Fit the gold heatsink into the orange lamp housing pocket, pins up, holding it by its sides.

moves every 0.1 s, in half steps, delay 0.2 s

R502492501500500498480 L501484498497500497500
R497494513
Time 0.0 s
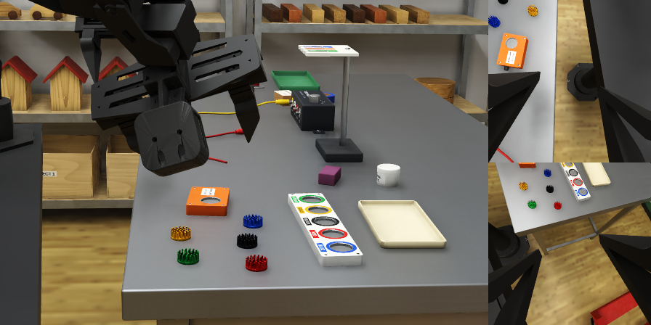C517 R496556435530577557594465498066 L452564565496582443400502510066

R489500531496502501500
R478508561491504504500
R470516588487504507500
R468528606484504512500
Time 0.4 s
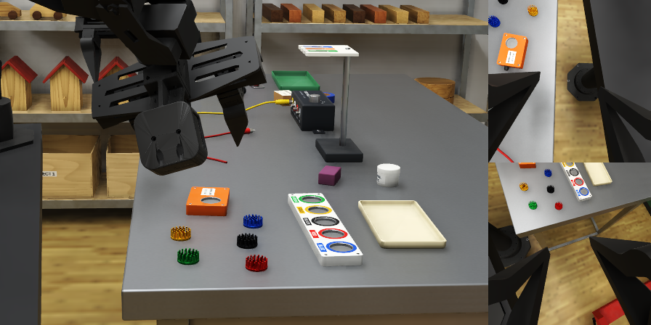C517 R494557441528579554595469496046 L452564565496582443400502510066

R470544616483504514500
R475546619483504514500
R480544622484504512500
R480540622486504510500
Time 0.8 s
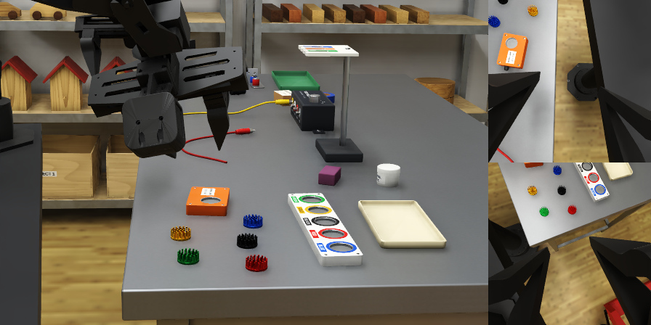C517 R489565459521586546598479495046 L452564565496582443400502510066

R483534624486502510500
R483536624486502510500
R482544622486504512500
R485552619486504512500
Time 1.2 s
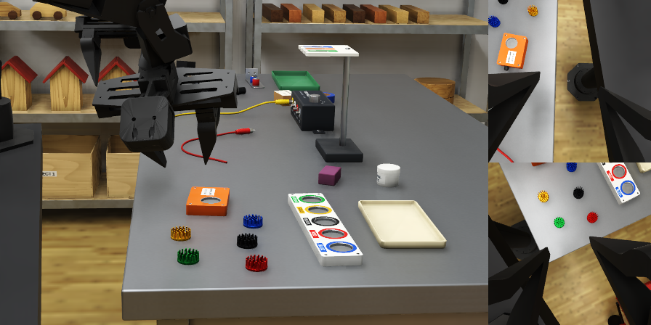C517 R485572476515591538599487493046 L452564565496582443400502510066

R491558617486504512500
R497558608488504511500
R499554591490502509500
R501542572493502506500
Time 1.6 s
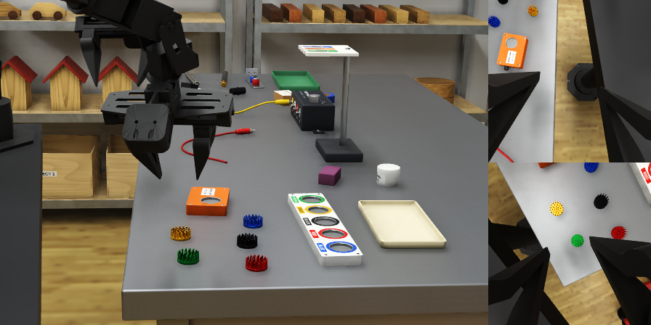C517 R482582494508595529599495491046 L452564565496582443400502510066

R502530553497502503500
R505514536500502502500
hold
hold
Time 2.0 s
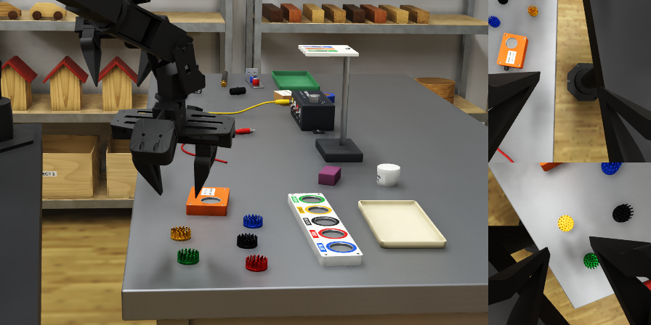C517 R481590502504597524599499490046 L452564565496582443400502510066

hold
R505490511
R500506508502500500500
R494524508
R492538510
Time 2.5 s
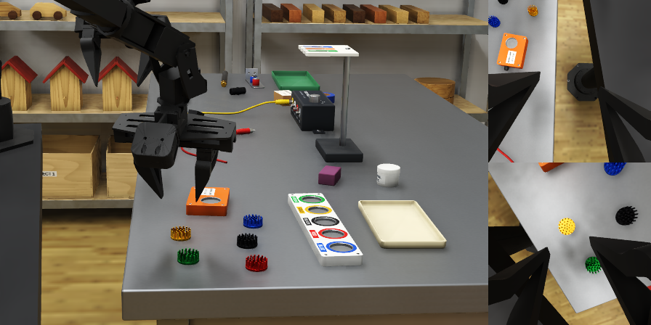C517 R482591503503597524599499489046 L452564565496582443400502510066

R491546514500500500500
R495546520
R496542526
R501530531503500497500
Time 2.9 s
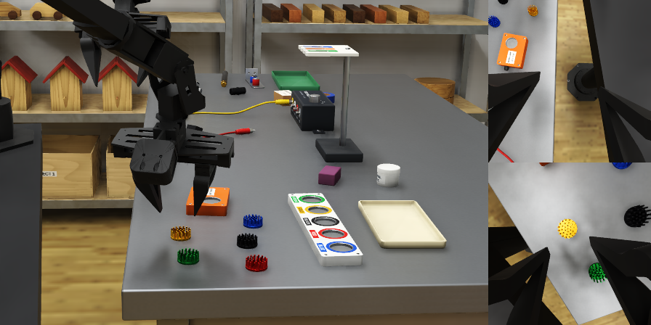C517 R481599505503597524599500489046 L452564565496582443400502510066

R508518533505500497500
R511504530
R512496526
R509492519505500497500
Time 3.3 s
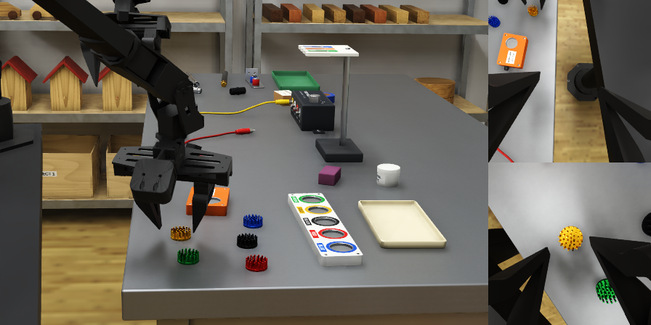C517 R481604508503597524599499489046 L452564565496582443400502510066

R506490515
hold
hold
R501490506503500497475
R500490502501500498500
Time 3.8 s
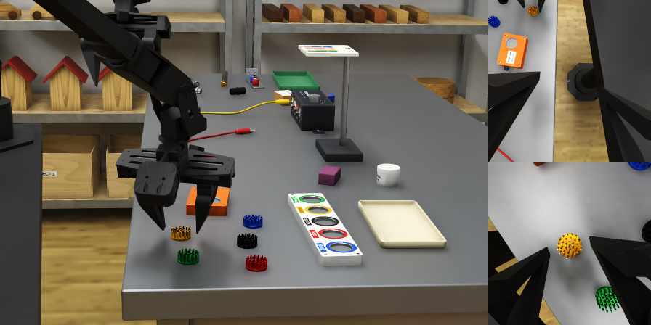C517 R481604508504597524599499489046 L452564565496582443400502510066

R500490500
hold
hold
hold
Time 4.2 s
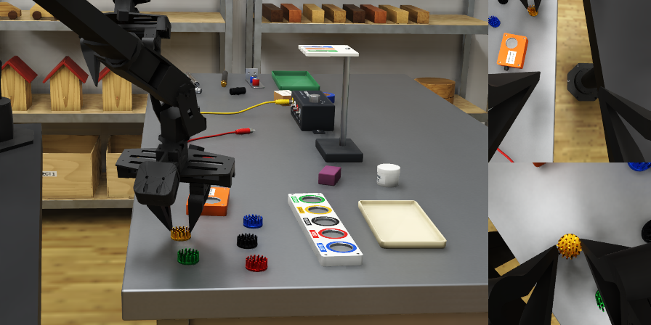C517 R481604508504597524599499489026 L452564565496582443400502510066

R500490500502500500490
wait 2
R504458507501498498500
R508430517499498496500
R517410535495498495500
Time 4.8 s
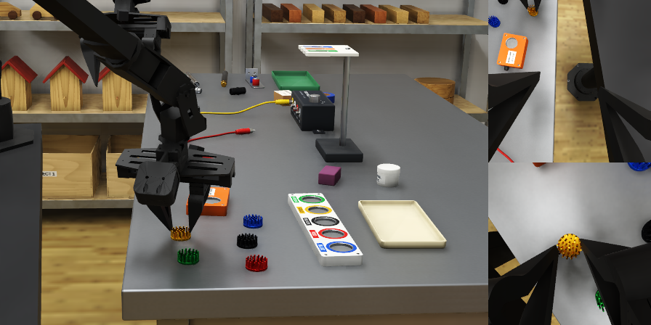C517 R481604508504597524599499489026 L452564565496582443400502510066

R525402560491498496500
R530416581489496498500
R536444598485496499500
R540470608485496499500
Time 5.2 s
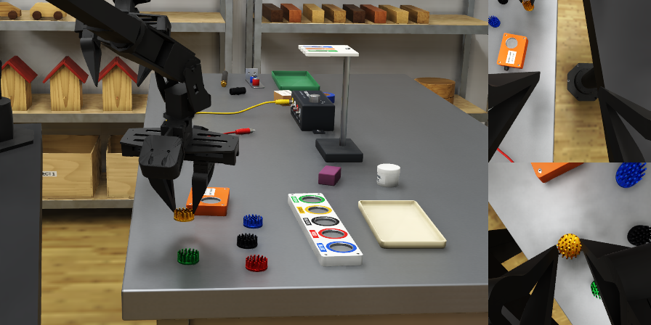C517 R484594513504598519599498490026 L452564565496582443400502510066

R538490608485496499500
R528508592487496499500
R519518570492496500500
R509514547496498499500
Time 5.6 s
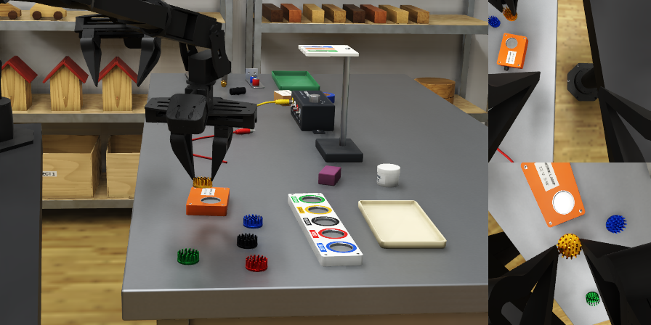C517 R489591529502600509600499492026 L452564565496582443400502510066

R505506530
R504496517501500498500
R503490512
hold
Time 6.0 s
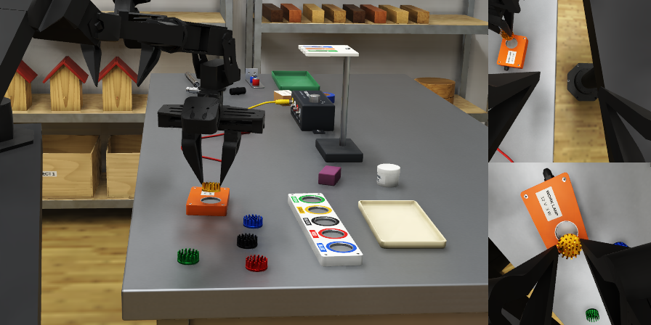C517 R491596535501600505600499493026 L452564565496582443400502510066

hold
R497492513502500500500
R494500516502500501500
R493504520
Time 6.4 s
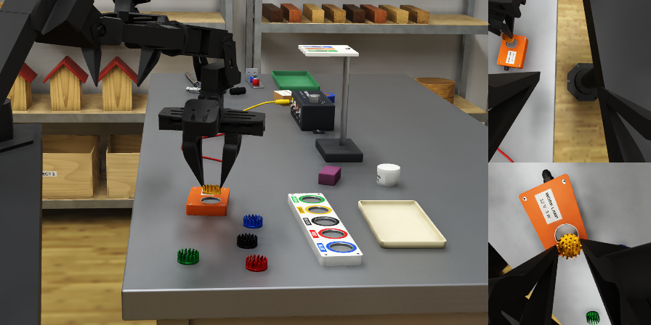C517 R491597535501600504600499493026 L452564565496582443400502510066

R495502520506500499500
R498498519
R502494516
R500494510504500499500
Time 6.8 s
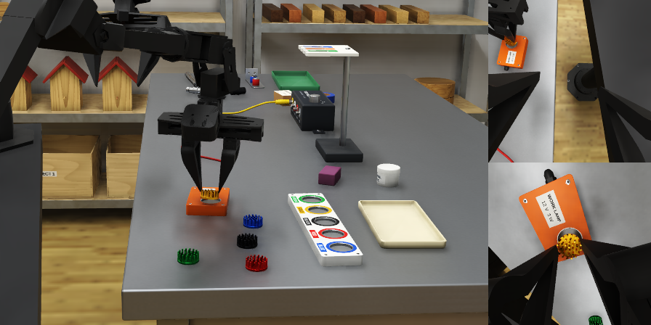C517 R490599537500600504600500493026 L452564565496582443400502510066

R500492508502500500500
R498494511
R498496511500500500500
R497500511500500500500
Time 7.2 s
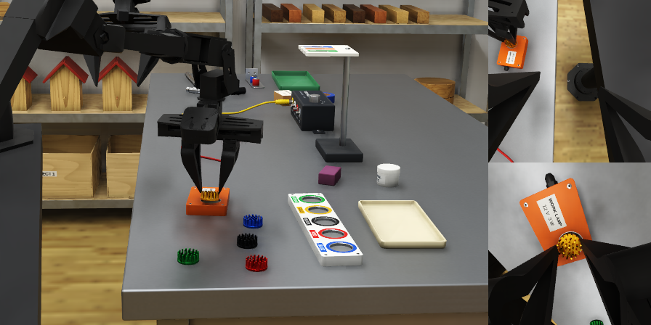C517 R490600537500600504600500493026 L452564565496582443400502510066

R496506507498500500500
R497506503500498500500
R498500500
R500500500
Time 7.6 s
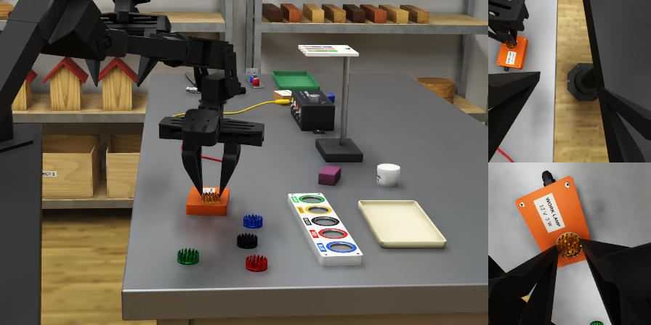C517 R490601538500600503600500492026 L452564565496582443400502510066

hold
hold
R501484504503498497516
R502472508505500497500
R502468510
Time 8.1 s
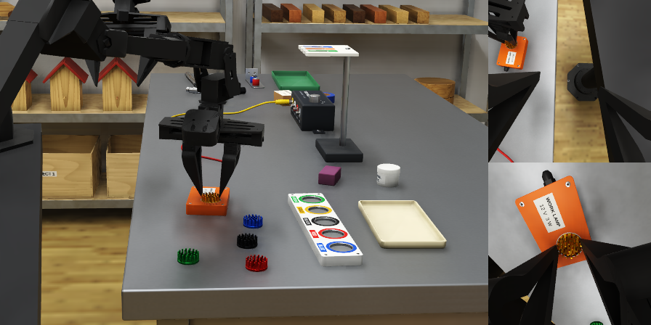C517 R490601538500600503600500493026 L452564565496582443400502510066

hold
hold
hold
hold
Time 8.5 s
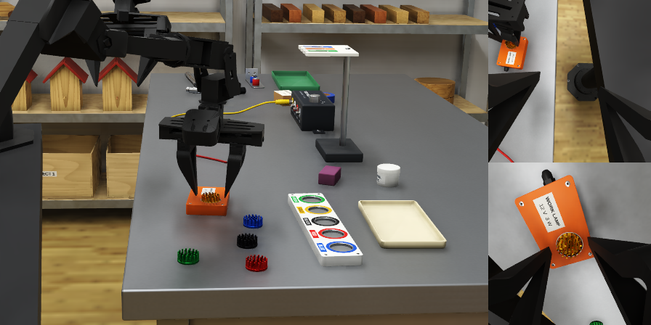C517 R490601538500600503600500493042 L452564565496582443400502510066

hold
R502460508514498497500
R502448508522498497500
R501428504534498496500
R506406499546502493500
R506396492554502493500
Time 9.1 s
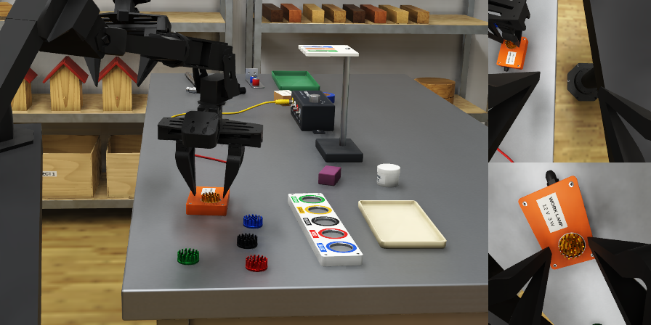C517 R489600538499600508600501494042 L452564565496582443400502510066

R507396486556502493500
R504400481556502493500
R503402477556504493500
R500402475556504493500
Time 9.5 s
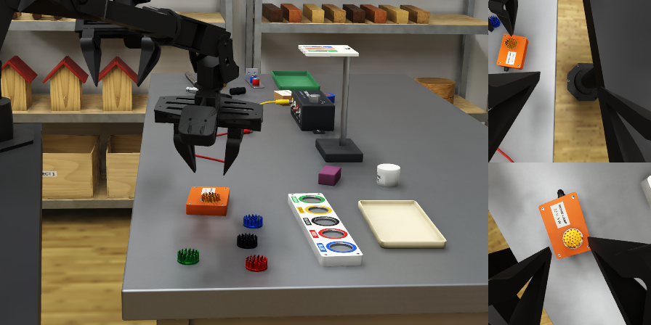C517 R490589536501594534600501495042 L452564565496582443400502510066

R502404473556504493500
R503408468556504493500
R502412467554504495500
R502420467549504497500
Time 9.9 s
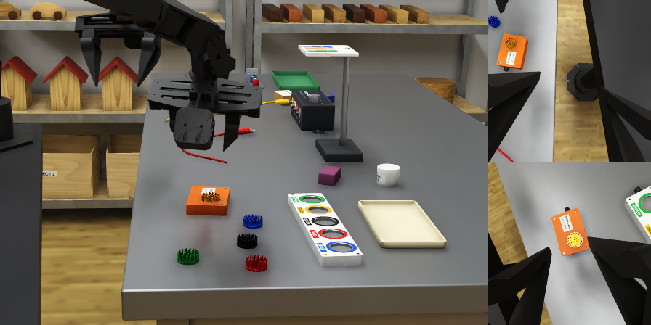C517 R489579531503582558600499495042 L452564565496582443400502510066

R503432470540506496500
R502446481
hold
hold
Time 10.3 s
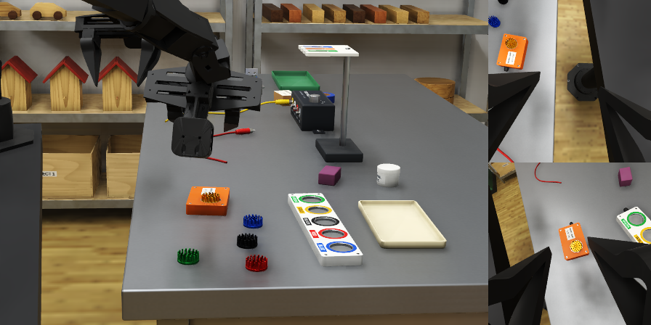C517 R490572526505568573600499494042 L452564565496582443400502510066

hold
hold
hold
hold
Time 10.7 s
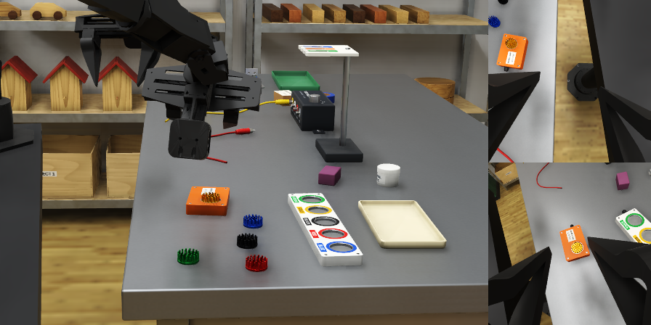C517 R490572526505567574600500493042 L452564565496582443400502510066

hold
hold
hold
hold
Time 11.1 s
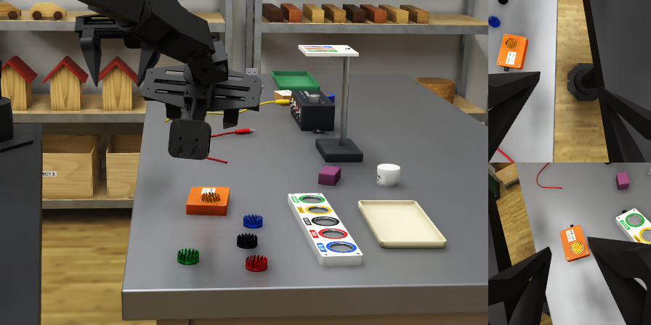C517 R490572526505567574600500493042 L452564565496582443400502510066

hold
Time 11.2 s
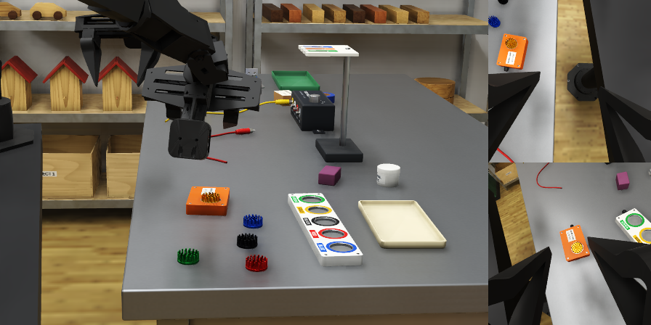C517 R490572526505567574600500493042 L452564565496582443400502510066

hold
hold
hold
hold
hold
hold
hold
hold
hold
hold
hold
hold
hold
hold
hold
hold
hold
hold
hold
hold
hold
hold
hold
hold
hold
hold
hold
hold
R502470500
done
